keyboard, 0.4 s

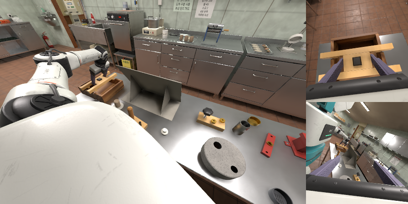R 354 138 -93, -50 8 86, 77 -41 49, 128. L -425 445 697, -44 87 23, 46 0 89, 100. Base. Head 49 45. Camera 546, 0 70 71, 100 0 0

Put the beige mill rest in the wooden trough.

L> a1 f22 s1 x10
